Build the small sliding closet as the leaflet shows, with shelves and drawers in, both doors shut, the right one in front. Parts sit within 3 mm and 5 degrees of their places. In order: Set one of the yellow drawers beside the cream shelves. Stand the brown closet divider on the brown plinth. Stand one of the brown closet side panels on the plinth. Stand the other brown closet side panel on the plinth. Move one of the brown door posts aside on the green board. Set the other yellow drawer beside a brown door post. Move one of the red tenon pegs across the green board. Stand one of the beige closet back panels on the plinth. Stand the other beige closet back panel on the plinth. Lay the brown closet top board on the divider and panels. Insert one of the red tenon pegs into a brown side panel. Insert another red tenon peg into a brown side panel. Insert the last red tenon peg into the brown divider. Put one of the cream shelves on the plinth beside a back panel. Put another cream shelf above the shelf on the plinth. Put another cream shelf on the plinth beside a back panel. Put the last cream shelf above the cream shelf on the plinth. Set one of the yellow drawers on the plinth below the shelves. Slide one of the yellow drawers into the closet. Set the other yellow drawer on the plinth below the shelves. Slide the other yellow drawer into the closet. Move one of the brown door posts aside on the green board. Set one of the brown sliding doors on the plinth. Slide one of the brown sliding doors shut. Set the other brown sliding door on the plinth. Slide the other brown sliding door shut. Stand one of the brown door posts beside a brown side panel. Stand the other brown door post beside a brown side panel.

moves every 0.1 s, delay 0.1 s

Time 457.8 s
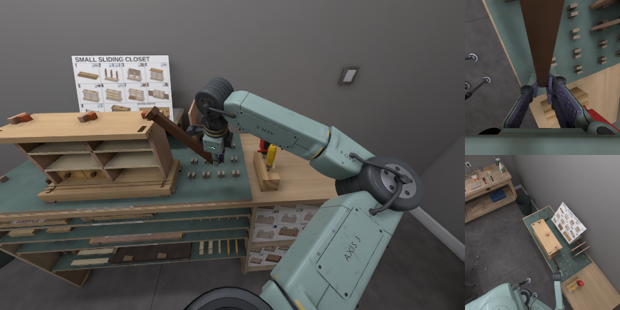C537 R483590356493597525530478593013e563559302

R496503500493517506500
R496503500493517505500
R496503500493515505500
R497502500495510504500
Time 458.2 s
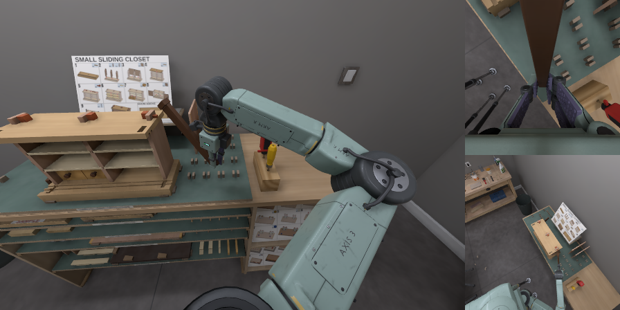C537 R481591356492598517551489585013e561558304

hold
hold
R498501500498507502500
R496502500495514504500
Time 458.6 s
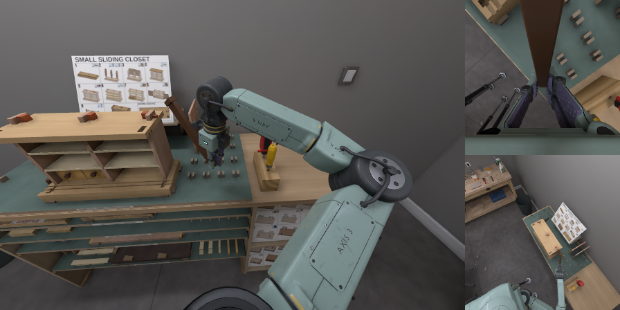C537 R481592356490598515557493582013e561559304

R495503500493517505500
R495503500492517506500
R495503500493517506500
R495503499493517505500
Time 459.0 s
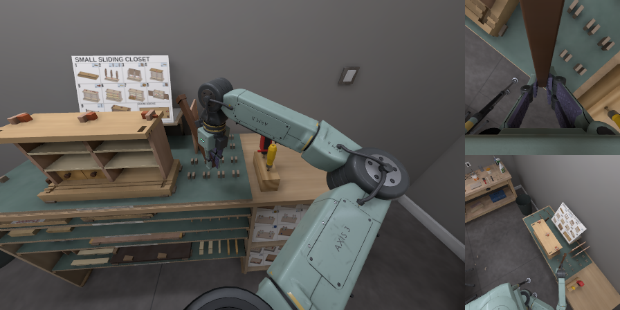C537 R479593357485599507576507565013e560559305

R494503499492517504500
R493503498492517504500
R492503497492517504500
R492502497492517504500
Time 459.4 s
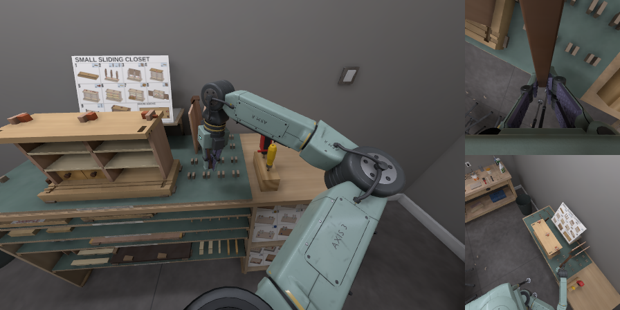C537 R476595356480598500589518543013e559558306

R492503497491517504500
R491503497491517503500
R491503497491517503500
R491502496491517503500e499502502
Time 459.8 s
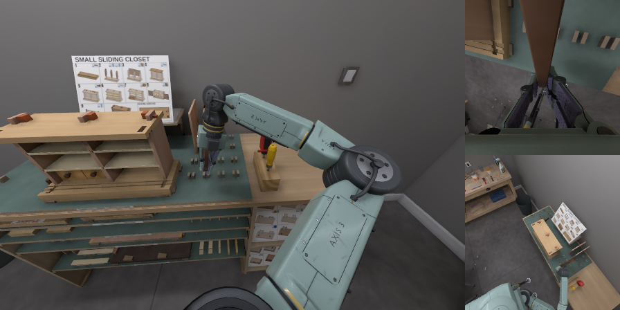C537 R472596354475596493595526517013e558558307

R491503496491517504500e500504502
R491503497491517503500e500503501
R491503497491517503500
R491503497492516503500
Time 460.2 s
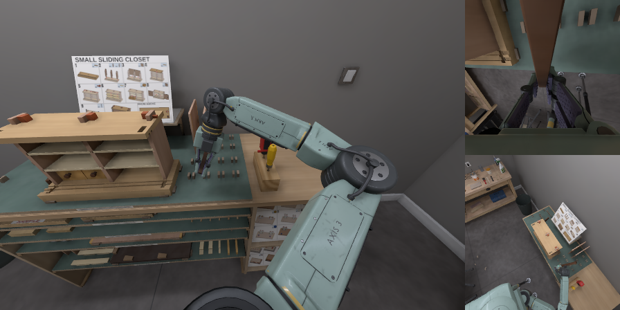C537 R468597353468594486594531488013e558559308

R491503496491517503500
R491502497491517503500
R491503497491517503500
R492505497491517504500
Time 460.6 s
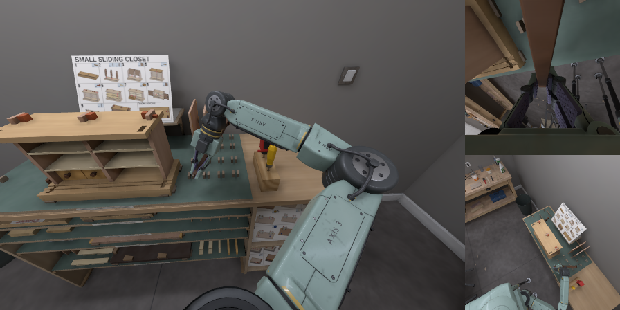C537 R464598351459590483585531458013e559559307

R492506497492517504500
R492506497492516503500
R491508497491516503500
R492509497491517504500
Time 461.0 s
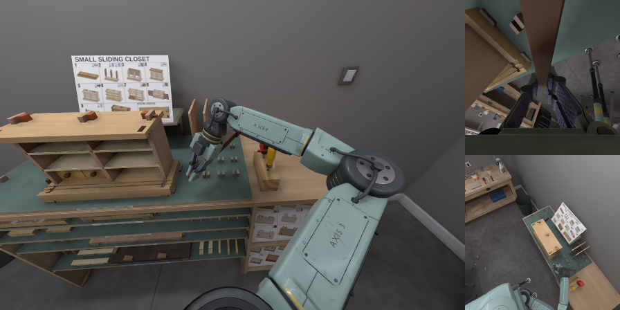C537 R460602350450585482571528435013e561561305

R492510497491517504500
R492510497491517504500
R492510497491516503500
R493510497491517503500
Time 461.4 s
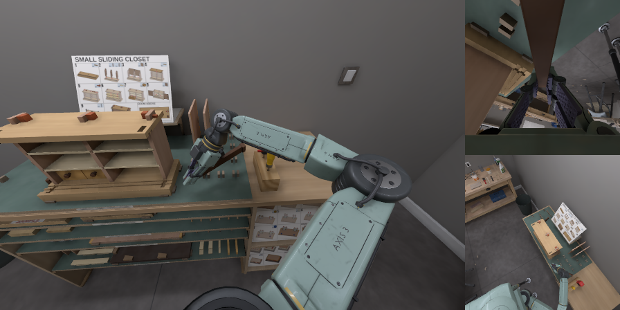C537 R457605349442580484553522418013e564562303

R493509497491517504500
R493509497491517504500
R492510498491516504500
R492510498491516503500
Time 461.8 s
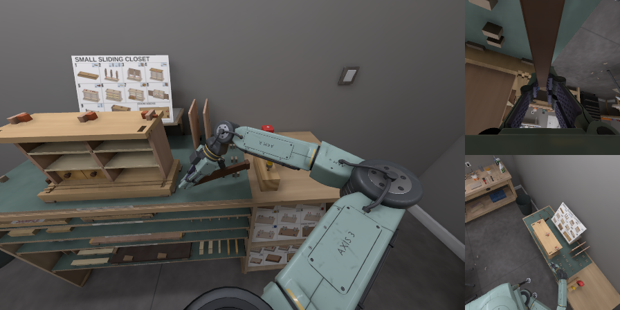C537 R454610348434574489527511404013e566562300

R493510498491516503500
R494510497492514503500
R496510498496509502500
R499510499
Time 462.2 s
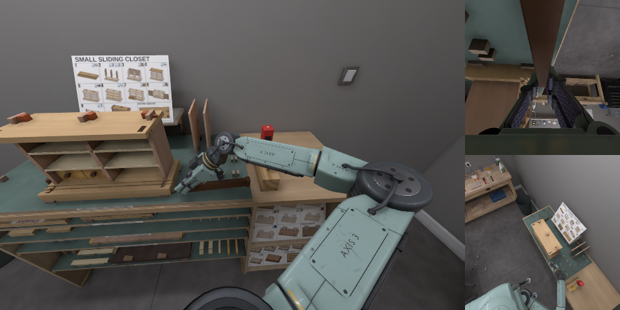C537 R451615347429570495508501400013e568562298

R500506500
R501502500499500499500
hold
R500500500
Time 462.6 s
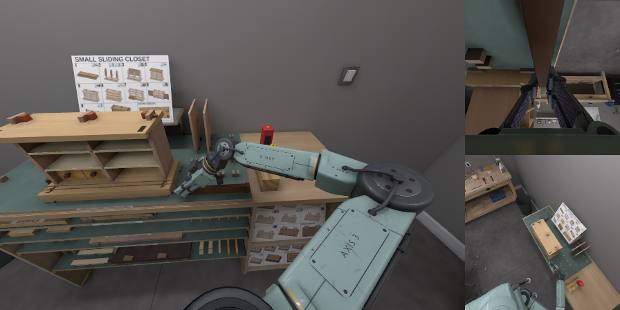C537 R451616347429570495507500400013e568562298

hold
R500501501
R500502501500500500500e503506500
R500504500500500501500e503508500
R500505500
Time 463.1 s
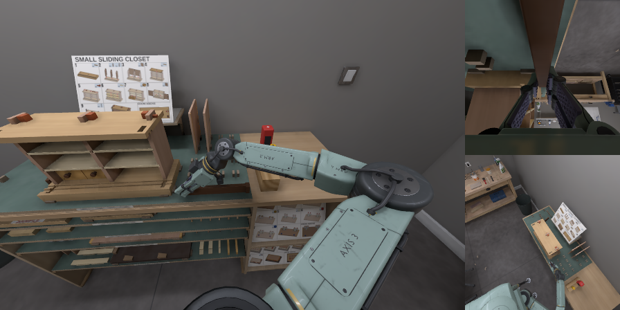C537 R451617347429570495507500400013e568564298

R500505500
R500504500
R500505500
R500505500
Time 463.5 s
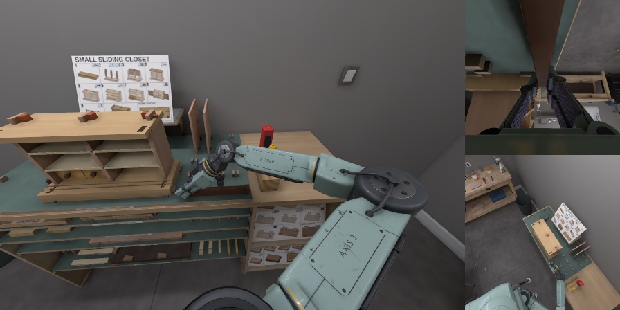C537 R451619347429570495507500400013e568565298

R500504500
R500504500500500501500
R500500500500500500500
hold
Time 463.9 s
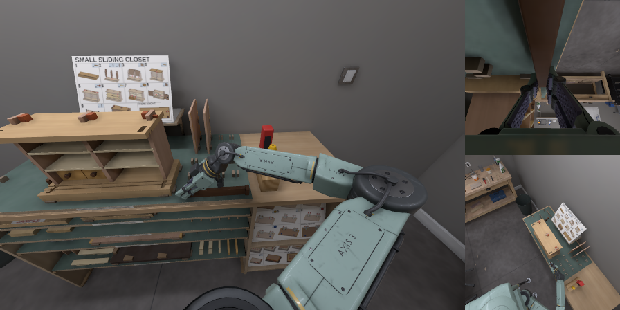C537 R451620347429570495507500400013e568565299

hold
hold
hold
hold
R500500500500500500525
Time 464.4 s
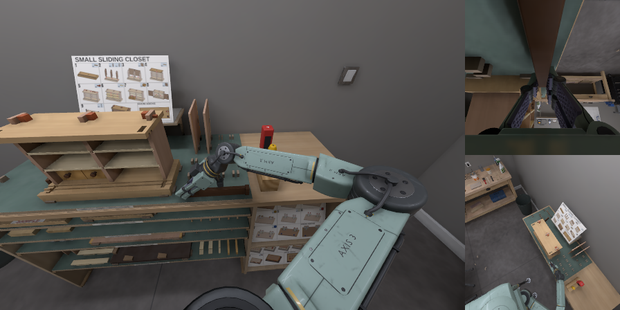C537 R451620347429570495507500400013e568565298

hold
hold
hold
hold
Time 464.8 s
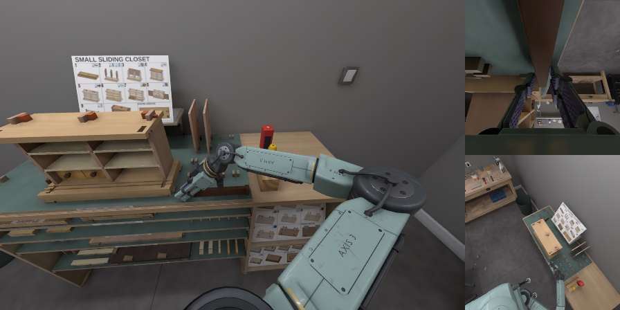C537 R451620347429570495507500400037e568565298

hold
hold
hold
R505495500
R512488500500500501494
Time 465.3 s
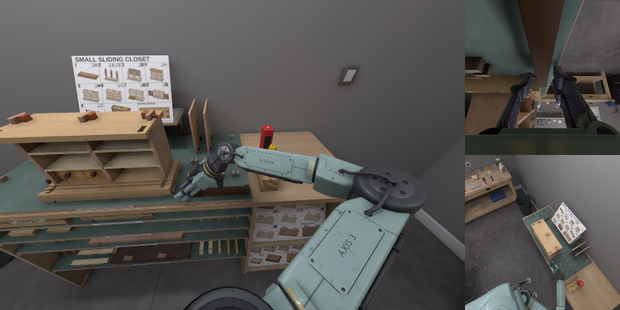C537 R452619347429570495507500400039e568565298

R521479501501499501500
R526472500503497501500
R527467497507494501500
R525464495511491502500
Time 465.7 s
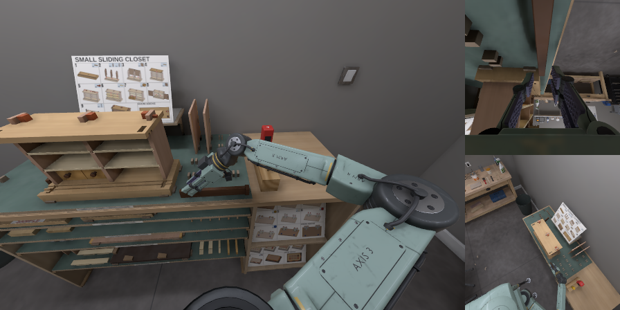C537 R462608347428569496511505401033e574564289

R523464494513488503500
R522464493514487503500
R521465493514487503500
R519468493513488503500e507511489
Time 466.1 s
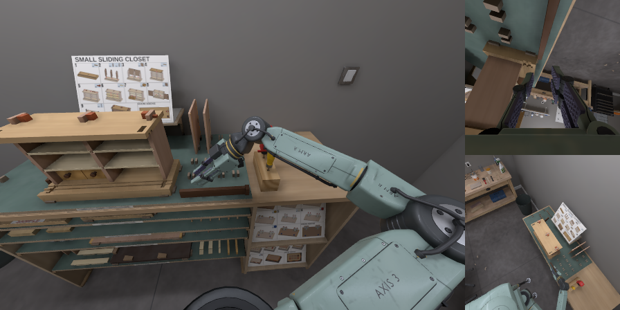C537 R472591344425567497529528408033e578567281

R514476495509491502500e504510495
R509484497506494501500
R504493499
R501498500
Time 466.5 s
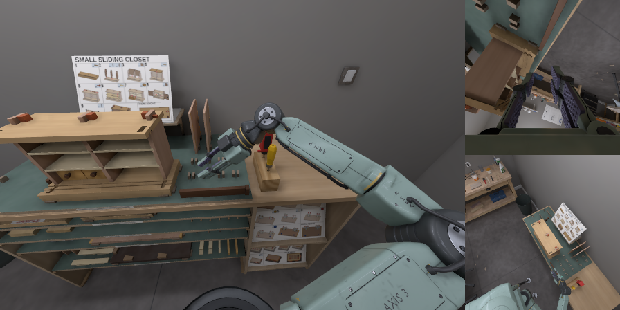C537 R476586342425566497535535413033e580570279

hold
hold
B503502500
B512509501
B524519502
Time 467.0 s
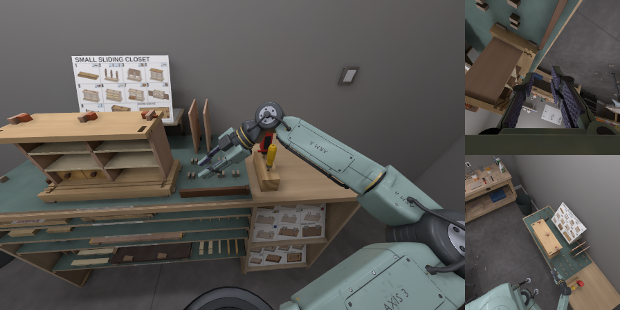C537 R475585343425566497535535413033e578570281

B534528504
B541533504
B542534504
B539532504
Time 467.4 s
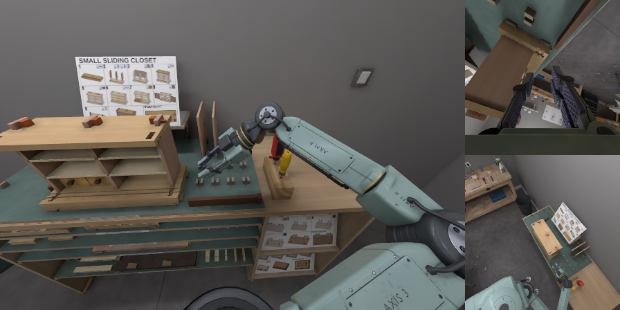C537 R476586342425566497535535413033e577570282

B531525504
B520516502
hold
hold
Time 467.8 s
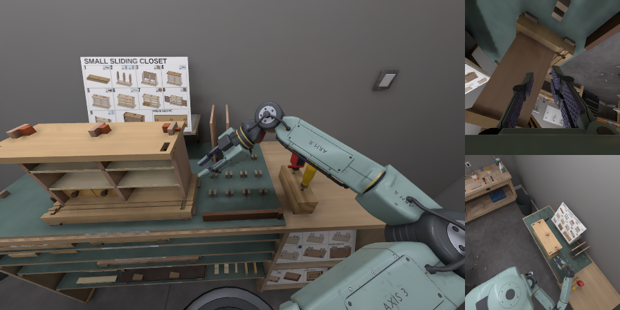C537 R476586342425566496535535413033e580570279

hold
hold
hold
hold
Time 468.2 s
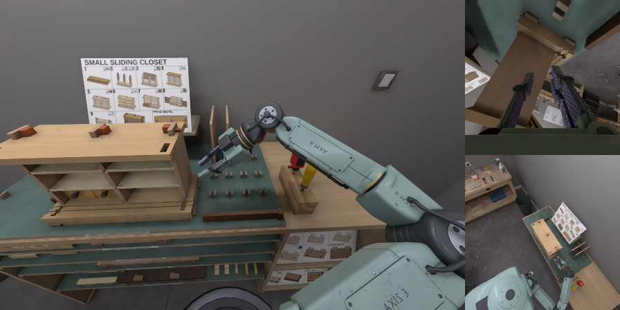C537 R476586342425566497535535413033e579570279

hold
R502496505502498500500
R504490512504496500500
R508481523506492499500
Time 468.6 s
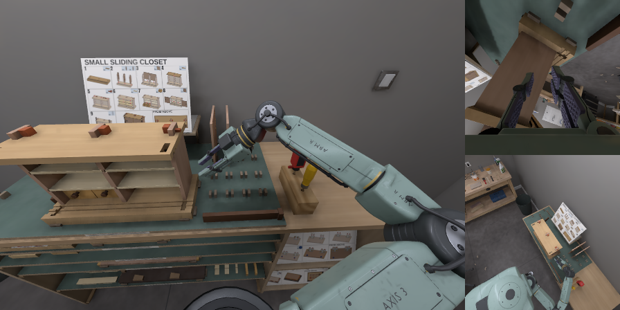C537 R476584345425566496537538415033e579570281

R510474532509490498500
R510468537512488497500
R510466537513489496500
R508466535515490495500
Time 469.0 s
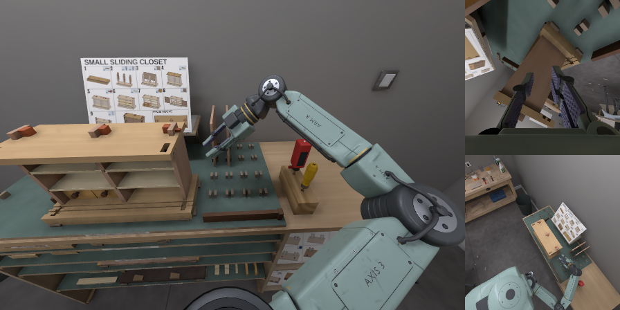C537 R481569361429570495553549431033e571564293

R506466533516492493500
R504469531515493492500
R503472532515493491500
R501480532514492490500
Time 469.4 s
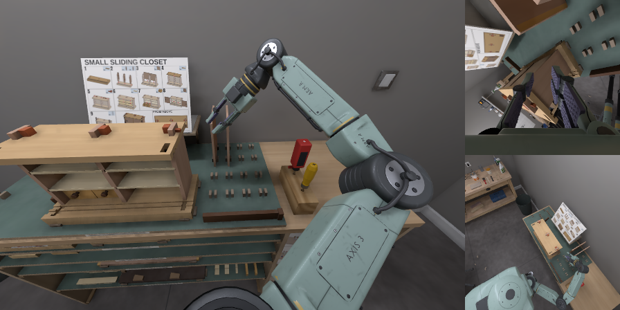C537 R483558373436577502564555447033e561554302

R499487532513492488500
R496494533512492487500
R495499532511493486500
R494503533510493485500
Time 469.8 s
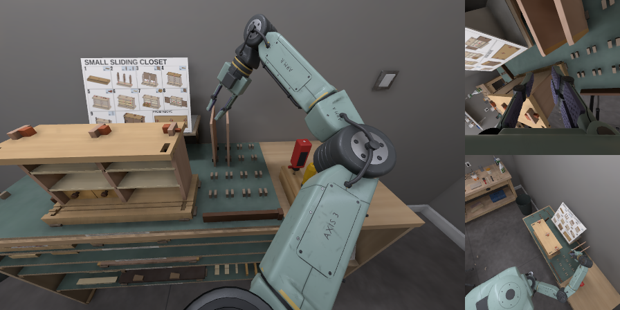C537 R481555388452587510581548467033e548547310

R494505533510492485500
R493505532509492485500
R494505533509493485500
R494504533510492484500
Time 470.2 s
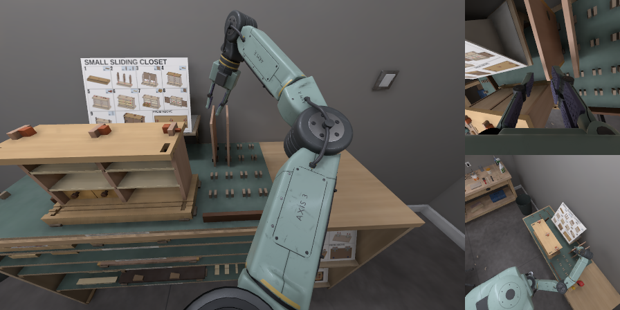C537 R479556400467593515592535481033e532542318

R494505533510492484500
R494504533510492484500
R493504533510492485500
R494505533510492485500
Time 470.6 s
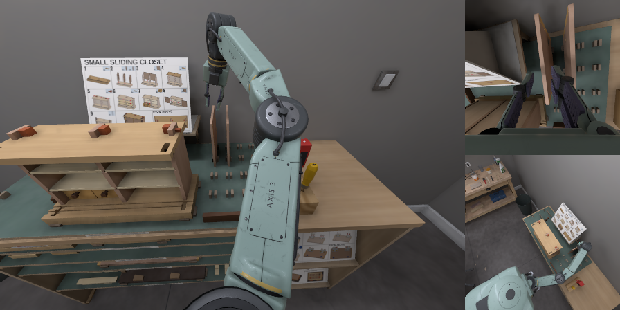C537 R476558413485596525599516496033e515540323

R495504530509493486500
R496502523508495489500
R497501515506497493500
hold
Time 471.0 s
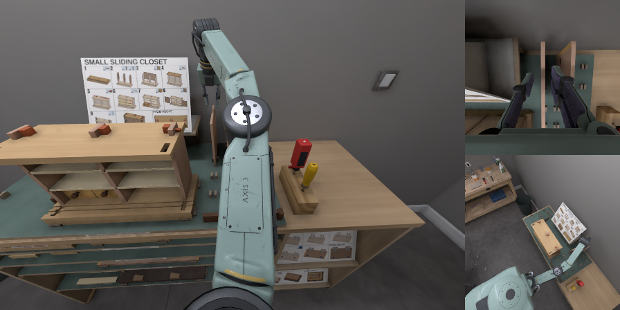C537 R474559422497594533600501505033e504541326

R500500503
hold
hold
hold
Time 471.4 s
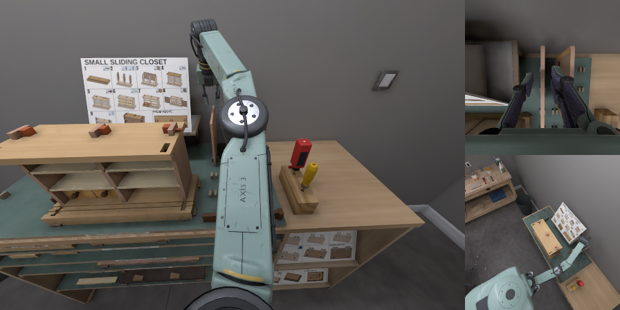C537 R474559423498594534600500505033e503541326

hold
hold
R500507503
R500515505
R500525509
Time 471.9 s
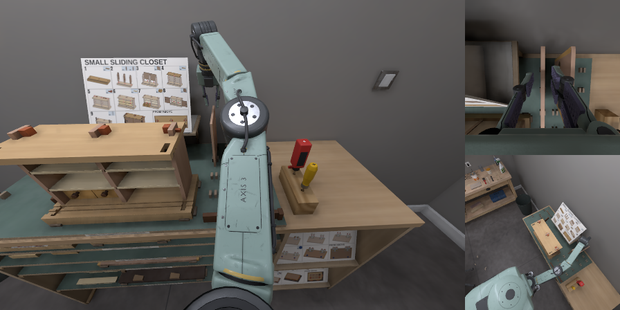C537 R474562424498594534600500505033e504542326

R500530511
R500528510500500499500
R500522508
R500513505
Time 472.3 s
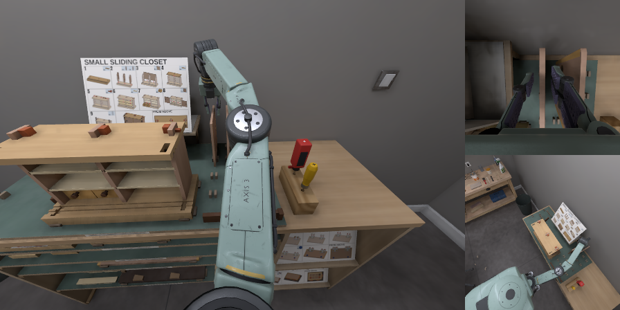C537 R474574428499594534600499505033e506547329

R500509503
hold
hold
hold
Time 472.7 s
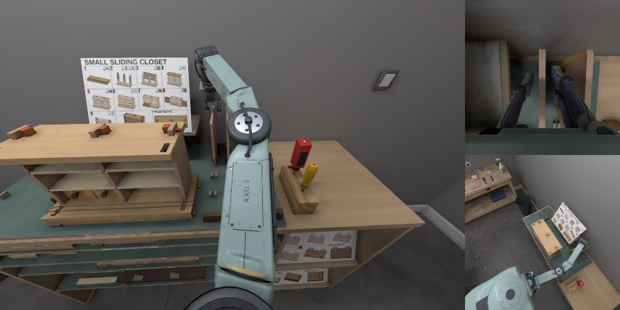C537 R474576429499594534600499505033e507549329

R500500500500500500468
hold
hold
hold
hold
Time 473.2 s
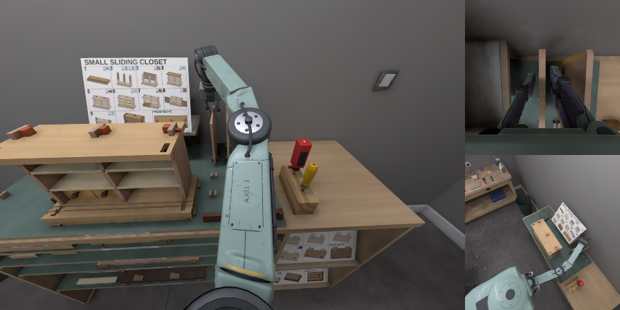C537 R474576429499594534600499505014e507549329

hold
hold
hold
hold
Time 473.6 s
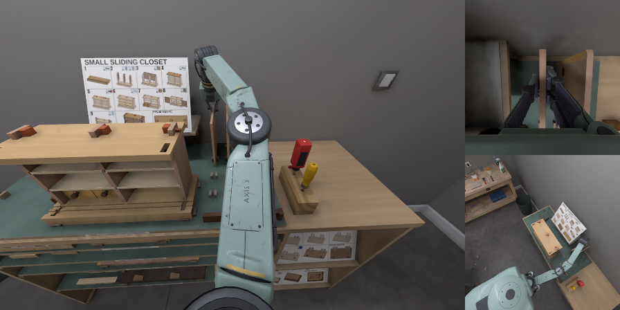C537 R474576429499594534600499505009e507549329

hold
R500495500
R500488499
R500478498500500501500
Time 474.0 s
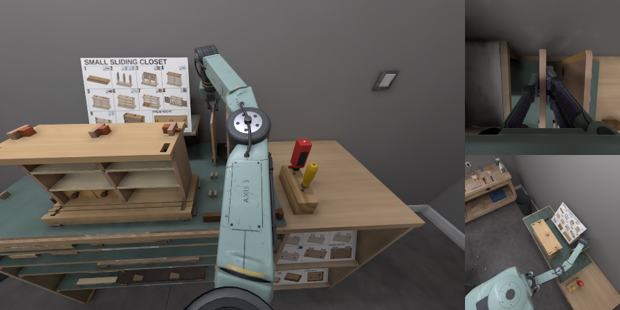C537 R474574429499594534600499505009e505548329

R501469496501501501500
R504461491502503502500
R506456487503505503500
R509454484503506504500
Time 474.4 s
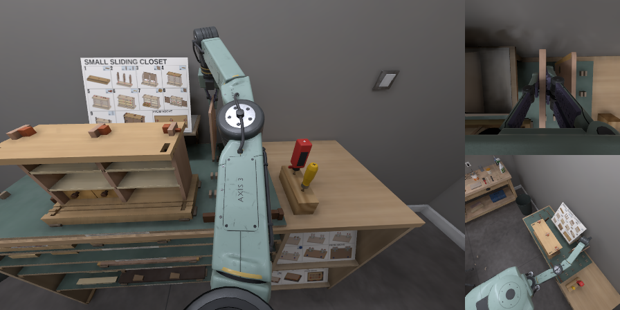C537 R476556425497593538600503500009e502541326

R509454483503506504500
R508455483503506504500
R507459485503505503500e496488493
R505470490502504502500e494495497
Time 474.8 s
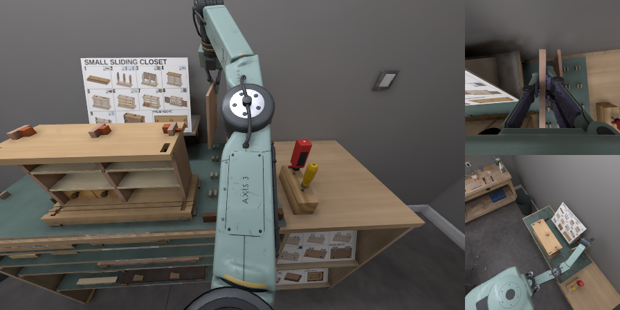C537 R479540419496591542599508493009e504534321

R503484494e494498498
R502493497500501501500e498499499
Re499501500
hold
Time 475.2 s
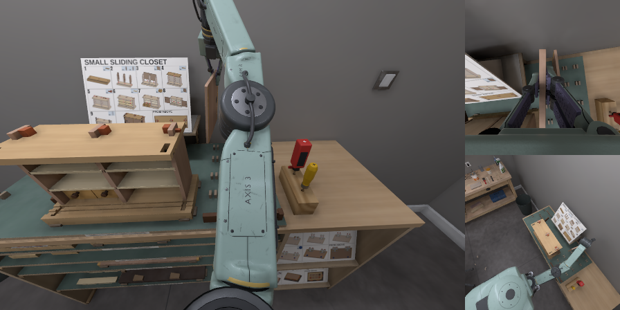C537 R480535417495590543599510491009e503534321

R499500500
hold
hold
hold
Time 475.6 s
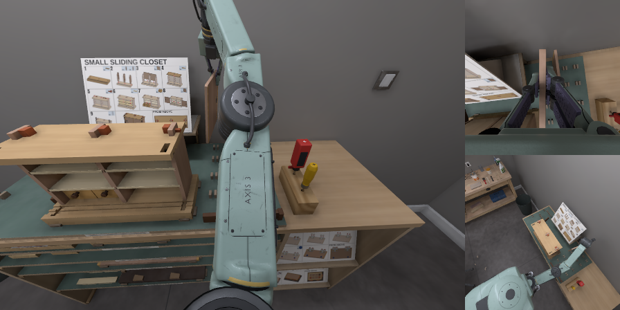C537 R480535417495590543599510491009e502534321

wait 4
B497500500
B489501500
B478503500
B466506500
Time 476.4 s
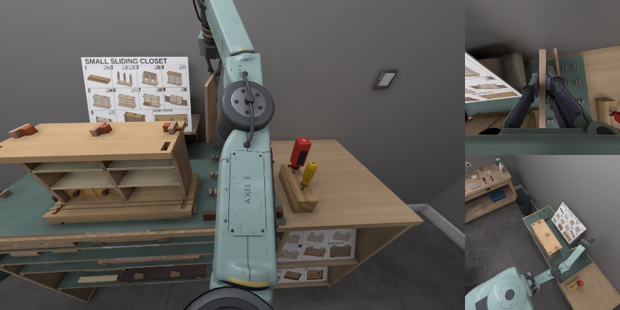C537 R480536417495590543599510491009e502534322

R500497497 B455508500
B446509500
B440509501
B436510501
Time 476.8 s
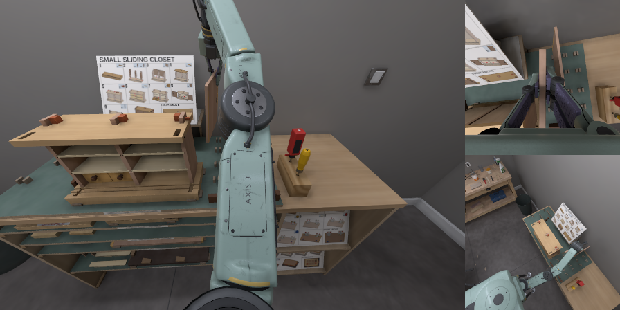C537 R480535417495590543599510491009e503534324

B433510500
B434511500
B436510500
B440510500
